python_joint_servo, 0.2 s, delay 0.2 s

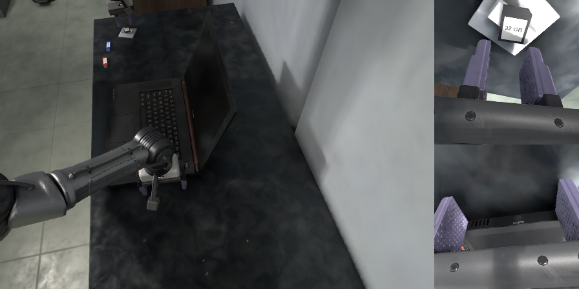R joints 71 50 -98 89 77 -68 -52, 532 -318 22, 0 0 -100, -100 -8 0, 94. L joints 53 79 -84 115 70 -66 -32, 363 428 36, -1 0 -100, -95 -30 1, 33. Torso joints 304. Base. Camera 639 -714 755, 5 57 -82, 100 -9 0
right.servo_j([1.244, 0.864, -1.707, 1.557, 1.350, -1.186, -0.903])
right.gripper.move(0.094)
left.servo_j([0.922, 1.381, -1.470, 2.015, 1.215, -1.151, -0.564])
left.gripper.move(0.033)
torso.move(0.304)
base.move(0.000, 0.000, 0.000)

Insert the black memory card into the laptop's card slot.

right.servo_j([1.243, 0.864, -1.707, 1.559, 1.348, -1.184, -0.897])
left.servo_j([0.906, 1.371, -1.476, 2.001, 1.202, -1.132, -0.556])
left.gripper.move(0.000)
